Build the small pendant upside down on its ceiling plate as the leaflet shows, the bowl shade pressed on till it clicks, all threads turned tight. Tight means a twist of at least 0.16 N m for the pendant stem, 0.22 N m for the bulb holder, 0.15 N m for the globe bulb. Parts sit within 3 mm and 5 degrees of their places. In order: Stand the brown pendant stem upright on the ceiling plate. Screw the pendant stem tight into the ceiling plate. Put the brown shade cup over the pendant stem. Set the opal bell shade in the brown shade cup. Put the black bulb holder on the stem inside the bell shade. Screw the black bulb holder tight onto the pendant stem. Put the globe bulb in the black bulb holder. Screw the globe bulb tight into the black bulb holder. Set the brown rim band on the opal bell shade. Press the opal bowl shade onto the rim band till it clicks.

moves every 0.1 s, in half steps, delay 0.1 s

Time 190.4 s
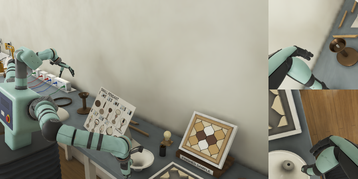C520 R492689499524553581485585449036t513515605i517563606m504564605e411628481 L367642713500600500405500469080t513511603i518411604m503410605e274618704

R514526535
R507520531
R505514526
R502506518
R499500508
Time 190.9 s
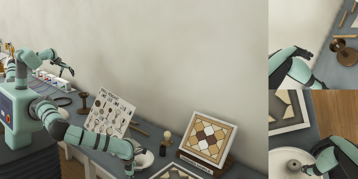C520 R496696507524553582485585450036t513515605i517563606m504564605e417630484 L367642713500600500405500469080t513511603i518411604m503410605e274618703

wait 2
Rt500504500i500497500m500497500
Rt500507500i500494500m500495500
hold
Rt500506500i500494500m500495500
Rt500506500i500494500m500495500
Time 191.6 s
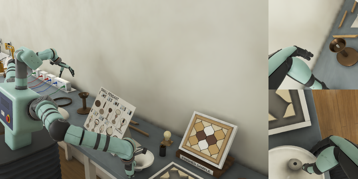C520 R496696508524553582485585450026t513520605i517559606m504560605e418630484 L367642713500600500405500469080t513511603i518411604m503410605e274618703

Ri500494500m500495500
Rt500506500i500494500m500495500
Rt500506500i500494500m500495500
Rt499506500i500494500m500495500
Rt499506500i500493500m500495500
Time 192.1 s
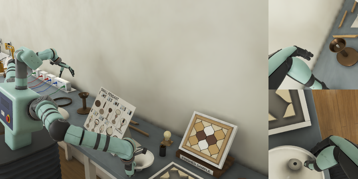C520 R496696508524553582485585450011t513528605i517551606m504553605e418630484 L367642713500600500405500469080t513511603i518411604m503410605e274618703

Rt500506500i500493500m500495500
Rm500495500
Rt500501499i500497499m500495500
Rm500495500
Rt502520493i499486495m500496498
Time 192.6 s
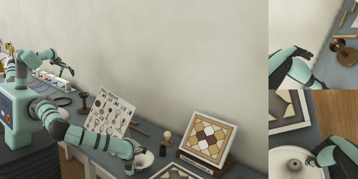C520 R496696508524553582484585450001t513531606i518545606m504546606e418630484 L367642713500600500405500469080t513511603i518411604m503410605e274618703

Rt504535483i498479489m500493495
R498492500t506544472i497472483m501490492
R498472500t506541473m501488492
R498446500t507539475
R496422500i496470482e487484493
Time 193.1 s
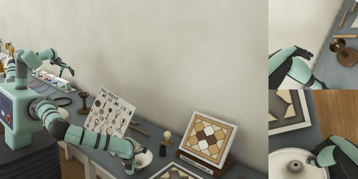C520 R496694508524553581484585449000t512535605i518544606m501545605e417629484 L367642713500600500405500469080t513511603i518411604m503410605e274618703

R496404500e483482494
R496394498e490478497
R498392500e498474502
R498390502e500474504
R498390502e505474508
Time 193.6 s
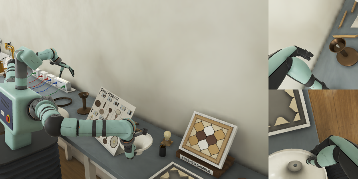C520 R496669507524553581484585449000t512535605i518544606m504546605e414623483 L367642713500600500405500469080t513511603i518411604m503410605e274618703

R498390500e511474511
R498390500e516474515
R498392502e518474518
R498400502
R498416502
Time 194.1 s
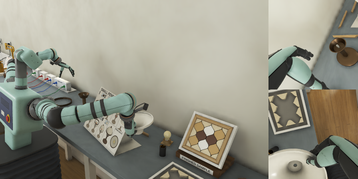C520 R496640507524553581484585449000t512535605i518544606m504546605e417615486 L367642713500600500405500469080t513511603i518411604m503410605e274618703

R498434500
R496462500
R496486500
hold
hold
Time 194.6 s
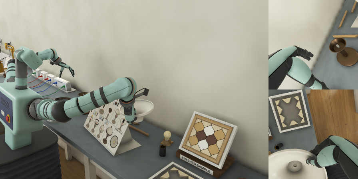C520 R496626508524553581484585449000t512535605i518544606m504546605e420611490 L367642713500600500405500469080t513511603i518411604m503410605e274618703

hold
B500505500
B500515500
Rt508538475 B500526500
B500535501
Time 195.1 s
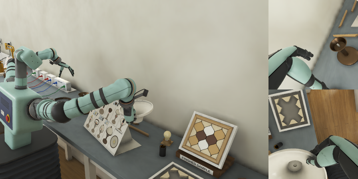C520 R495627510523553582484585450000t512535605i518544606m504546605e418611492 L366641715500600501405500469080t513511603i518411604m503410605e272618706

B500544501
B499552500
R496496500 B499558500
B500562501
B500564501
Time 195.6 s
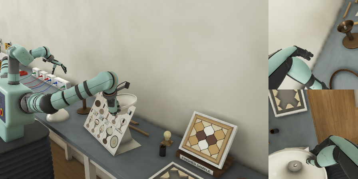C520 R474626531524553582485585449000t512535605i518544606m504546605e400611511 L345641736500600500405500469080t513511603i518411604m503410605e253618724

B500565501
B500564501
B499562501
B499558501
B500552500
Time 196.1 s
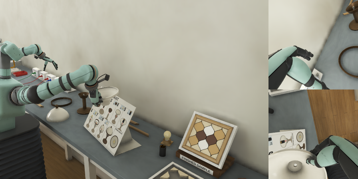C520 R450626558523553581485585449000t512535605i518544606m504546605e376611537 L319642762500600500405500468080t513511603i518411604m503410605e229618750

B500545500
B500536501
B500527501
Rt509538475i496470481 B500517500
hold
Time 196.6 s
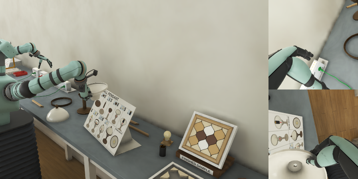C520 R435626574523553581485585449000t512535605i518544606m504546605e361611554 L304642778501600500405500468080t513511603i518411604m503410605e212618766

hold
hold
hold
hold
hold
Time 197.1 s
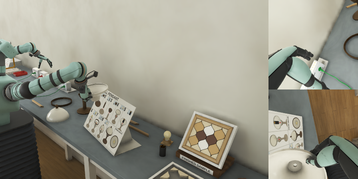C520 R436627573523553582485585449000t513535605i518544606m504546605e359611555 L305641777500600500405500468080t513511603i518411604m503410605e211618768

hold
hold
hold
hold
R489504529502494500500
